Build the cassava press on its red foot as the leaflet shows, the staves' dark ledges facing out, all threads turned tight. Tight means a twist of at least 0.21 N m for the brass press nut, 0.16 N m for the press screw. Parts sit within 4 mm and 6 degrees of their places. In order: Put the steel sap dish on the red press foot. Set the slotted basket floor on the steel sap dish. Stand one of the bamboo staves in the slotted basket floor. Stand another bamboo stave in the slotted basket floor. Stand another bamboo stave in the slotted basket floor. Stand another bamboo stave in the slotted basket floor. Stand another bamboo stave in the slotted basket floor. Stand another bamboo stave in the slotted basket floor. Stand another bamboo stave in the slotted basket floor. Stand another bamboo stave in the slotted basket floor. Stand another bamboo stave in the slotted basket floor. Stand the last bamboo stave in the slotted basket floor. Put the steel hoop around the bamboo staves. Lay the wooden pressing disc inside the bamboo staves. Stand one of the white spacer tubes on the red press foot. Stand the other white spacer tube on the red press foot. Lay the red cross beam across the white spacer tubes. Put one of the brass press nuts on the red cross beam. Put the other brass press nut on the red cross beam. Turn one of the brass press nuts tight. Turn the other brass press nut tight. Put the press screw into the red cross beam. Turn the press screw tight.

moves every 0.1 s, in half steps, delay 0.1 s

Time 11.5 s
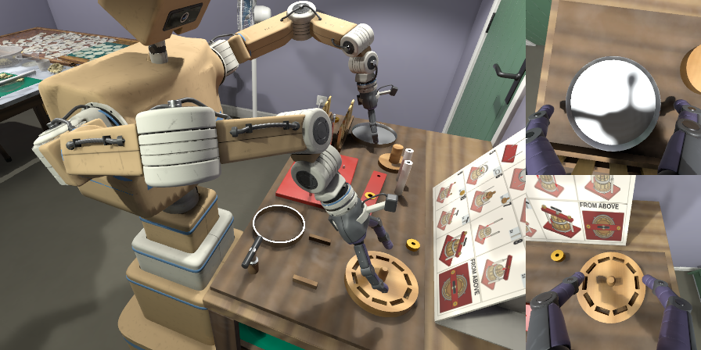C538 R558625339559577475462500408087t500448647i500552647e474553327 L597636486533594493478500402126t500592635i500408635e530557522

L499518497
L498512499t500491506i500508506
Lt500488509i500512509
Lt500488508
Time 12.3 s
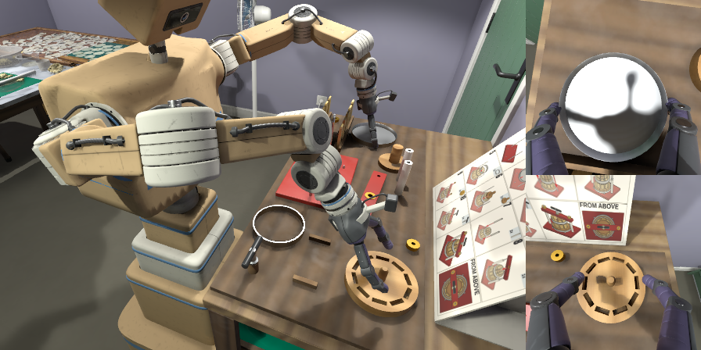C538 R558625339559577475462500408087t500448647i500552647e474552327 L597640486533594493479500402126t500582641i500418641e531559522

hold
Rt500503500i500499500 L496492498t500477507i500535509
Rt500509499i500489500 L496474498
Rt500505500i500496500 L498444499t500478507
Ri500496500 L496402498501498498500
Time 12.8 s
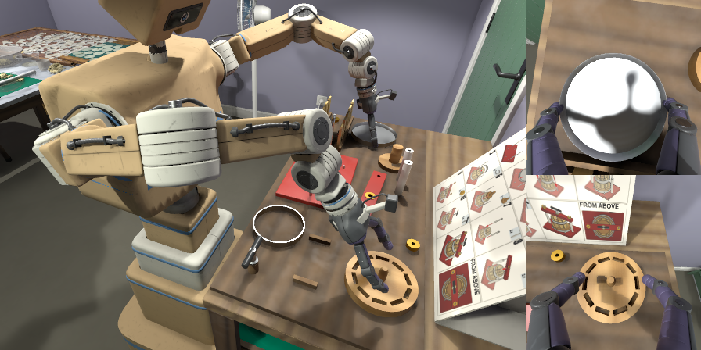C538 R558625339559577475462500408082t500451646i500550647e474553327 L597638486533594493479500402126t500580642i500419642e531558522

Rt500502500i500494500 L496376498500496500500
Rt500496500i500499500 L497364497500496500500
Rt500501500i500495500 L492370492502494501500
Rt500503500 L474378474502494501500e476428447
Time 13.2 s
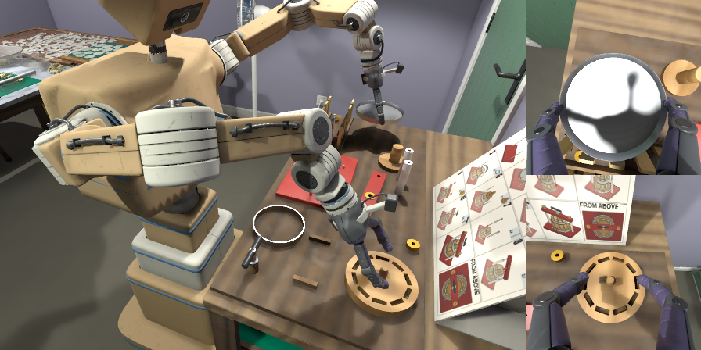C538 R558625339559577475462500408072t500455646i500543647e474552327 L597615486534594493481500402126t500580642i500419642e527547519

Ri500495500 L453400451500494500500e467430454
L430442428e470448468
Rt500505500i500495500 L413480412502496501500e478464474
Ri500495500 L406494403502496501500e481466466
